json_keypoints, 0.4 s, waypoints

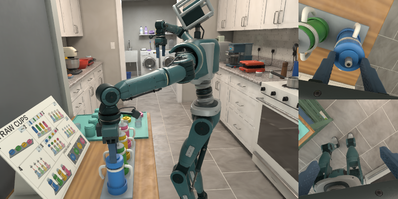R 316 -156 371, 0 0 -100, 0 -100 0, 110. L 150 780 144, 0 0 -100, -50 87 0, 45. Base. Camera -205 1281 522, 38 -87 -30, -92 -39 -3
{"right": {"points": [316.3, -156.4, 491.1, 316.1, -91.3, 371.2, 316.0, -221.3, 371.1]}, "left": {"points": [149.5, 779.6, 263.8, 133.4, 807.8, 143.8, 165.7, 751.3, 143.8]}, "base": [0.0, 0.0, 0.000]}

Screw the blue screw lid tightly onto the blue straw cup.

{"left": {"points": [149.5, 779.8, 263.3, 139.8, 796.7, 143.3, 159.1, 762.7, 143.3]}, "base": [0.0, -0.1, 0.000]}
